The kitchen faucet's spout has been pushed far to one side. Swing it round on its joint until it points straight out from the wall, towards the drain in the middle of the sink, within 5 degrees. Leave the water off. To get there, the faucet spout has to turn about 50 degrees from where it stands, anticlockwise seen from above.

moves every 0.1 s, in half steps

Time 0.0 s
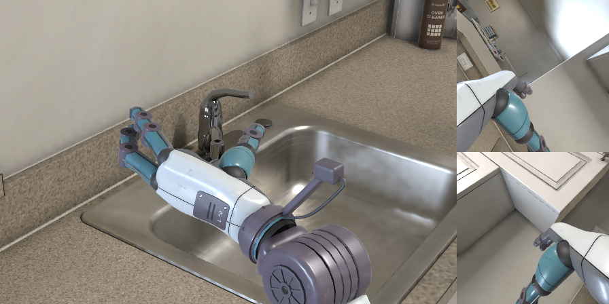C527 R581578601401490495499462593119t521486652i530630654m506630655e736557598 L491597458494491599599511507119t521513652i530370654m506370654e562708370

hold
Le493512523
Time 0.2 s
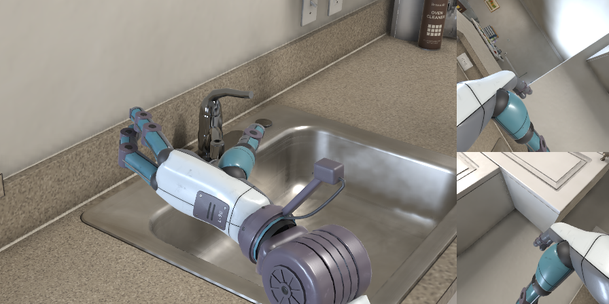C527 R581578601401490495499462593119t521486652i530630654m506630655e736557598 L491597458493491599599511507119t521513652i530370654m506370654e562708370

L500500500e482528560
L500500500e472536589
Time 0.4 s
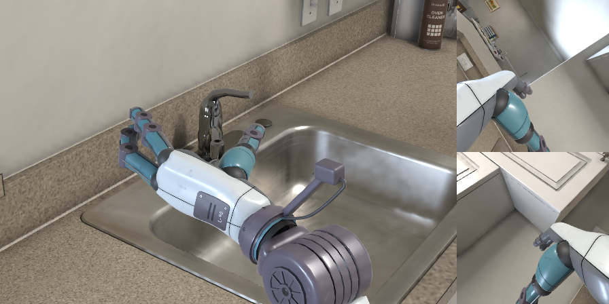C527 R581578601401490495499462593119t521486652i530630654m506630655e736557598 L491597458493491599599511508119t521513652i530370654m506370654e560710376

Le469534599
Le470528601
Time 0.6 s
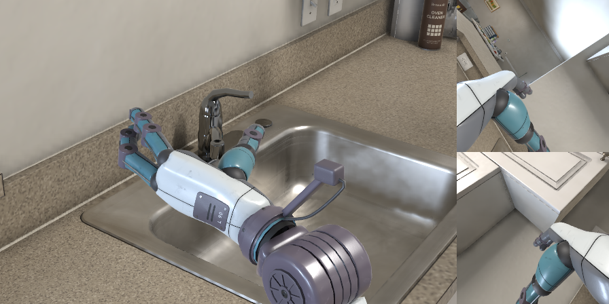C527 R581578601401490495499462593119t521486652i530630654m506630655e736557598 L491597458494491599599511507119t521513652i530370654m506370654e557714386

L500500500e471522604
Le472516607
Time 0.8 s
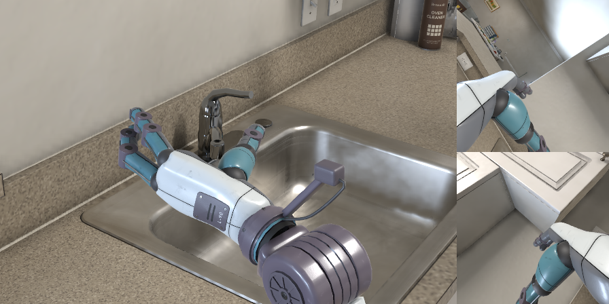C527 R581578601401490495500462593119t521486652i530630654m506630655e736557598 L491597458494491599599511507119t521513652i530370654m506370654e554717397

L498500499e474508607
Le476502608
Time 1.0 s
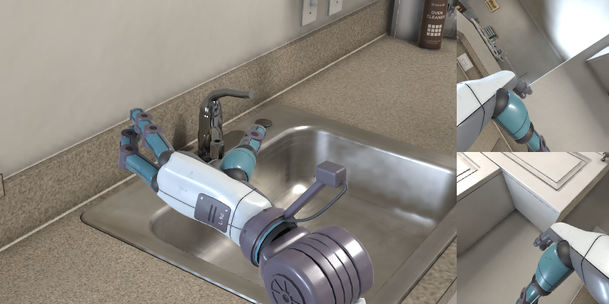C527 R581578600401490495499462593119t521486652i530630654m506630655e736557598 L491597457494491599599511507119t521514652i530370654m506370654e552717403

L497502501
L498502499500500500500
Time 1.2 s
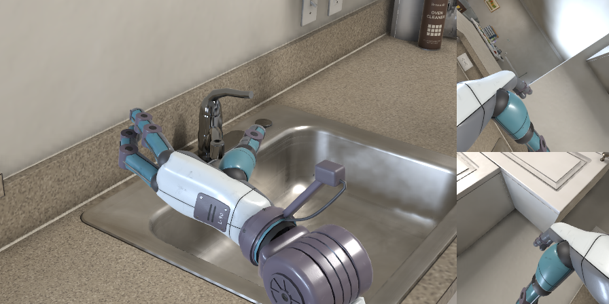C527 R582578601401490495500462593119t521486652i530630654m506630655e736557598 L491597458494491599599511507119t521514652i530370654m506370654e552717402

hold
hold
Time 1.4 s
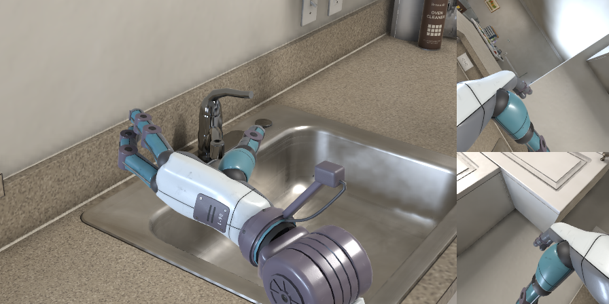C527 R581578601401490495499462593119t521486652i530630654m506630655e736557598 L491598458494491599599511507119t521514652i530370654m506370654e552717402

L499500502
hold
L498500499
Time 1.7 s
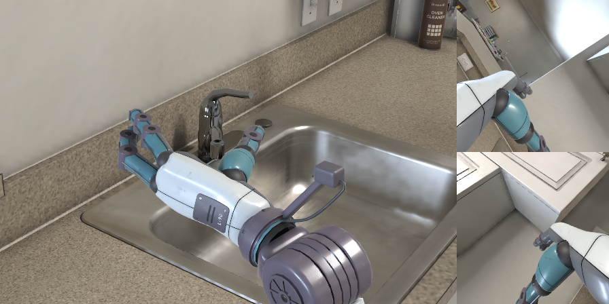C527 R581578601401490495499462593119t521486652i530630654m506630655e736557598 L491598458494491599599511507119t521514652i530370654m506370654e552717402

L497502496497498501500
L495504493497496501500
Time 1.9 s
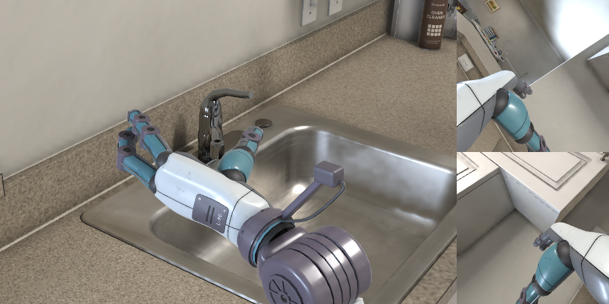C527 R581578601401490495499462593119t521486652i530630654m506630655e736557598 L490598457493491599599511508119t521514652i530370654m506370654e553717402

R500500500 L494506490496496500500e504498478
L493508488493496501500e507496468
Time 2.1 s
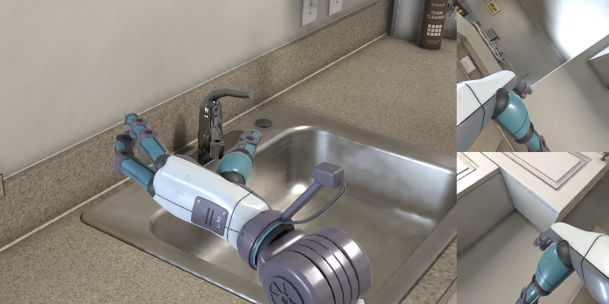C527 R581578601401490495499462593119t521486652i530630654m506630655e736557598 L490598456492493599599511509119t521514652i530370654m506370654e553717400

L490508484492494503500e509492460
L489510481492494503500e512492457
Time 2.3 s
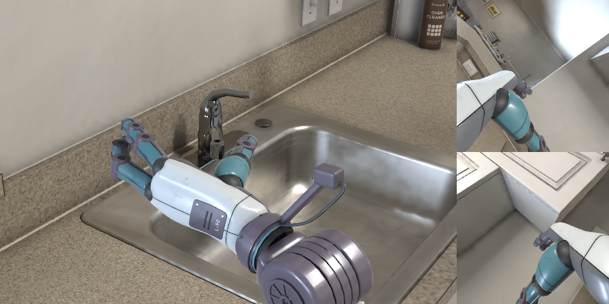C527 R581578601401490495499462593119t521486652i530630654m506630655e736558598 L488600454489496599599513511119t521514652i530370654m506370654e554716396

L487510480490492502500e513488451
L486512478487492503500e514486444
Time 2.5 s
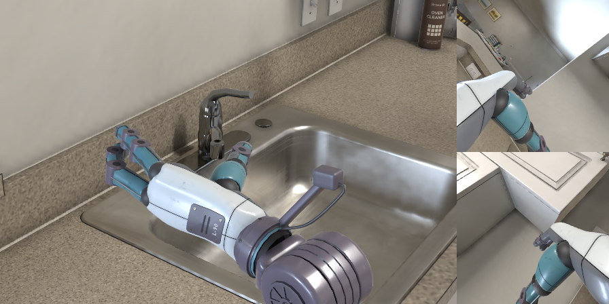C527 R581578601401490495499462593119t521486652i530630654m506630655e736557598 L487601453487499599598514513119t521514652i530370654m506370654e555715391

L486510475485490504500e514480440
L484510474485490504500e516478436
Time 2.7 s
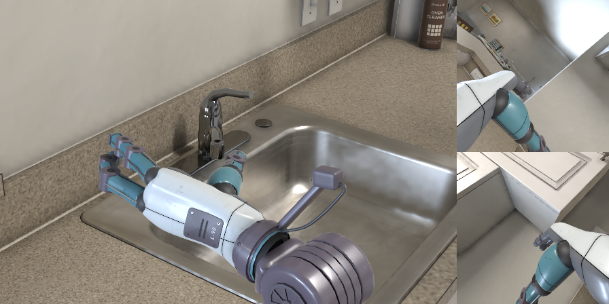C527 R581578601401490495499462593119t521486652i530630654m506630655e736558598 L485602450484504599598516515119t521514652i530370654m506370654e557714385

L483508476482490505500e518472431
L485510477481490506500e519468429
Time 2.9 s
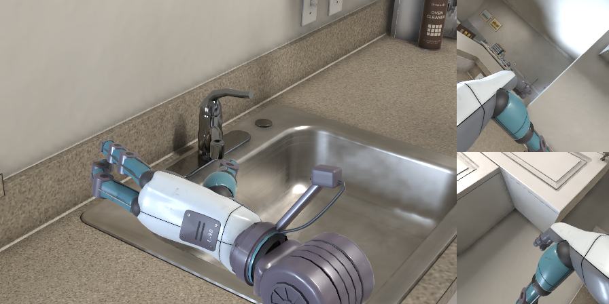C527 R581578601401490495499462593119t521486652i530630654m506630655e736557598 L483604447479512597596519518119t521514652i530370654m506370654e559711378

L485506477479490507500e518462427
L485504477479492507500e518456427
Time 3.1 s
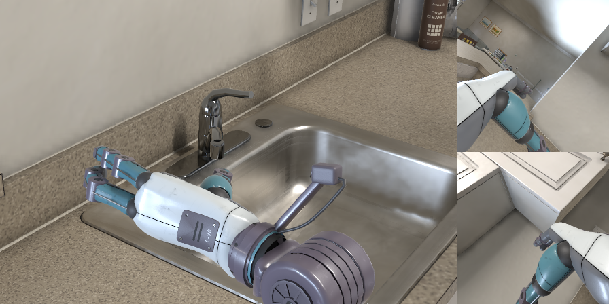C527 R581578601401490495499462593119t521486652i530630654m506630655e736558598 L481605444476518595595523520119t521514652i530370654m506370654e561707370

L484500479477492506500e517446426
L486500484476492508500e518442427
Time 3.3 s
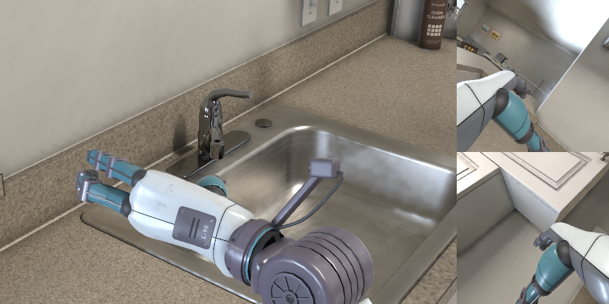C527 R581578601401490495499462593119t521486652i530630654m506630655e736558598 L479605442473526593594527520119t521514652i530370654m506370654e562702363

L485498490473492509500e517436428
L485496495472494511500e516428432
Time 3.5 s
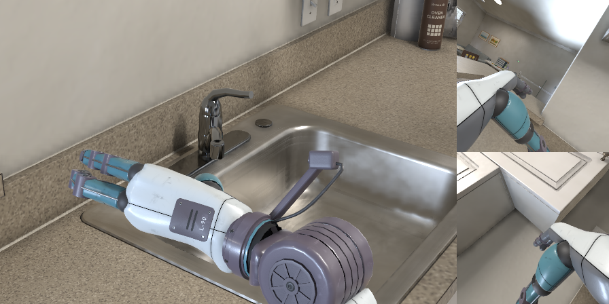C527 R581578601401490495499462593119t521486652i530630654m506630655e736558598 L478605441469534589593533520119t521514652i530370654m506370654e564695355

L485494499472494511500e513422437
L486494506471496510500e510418443
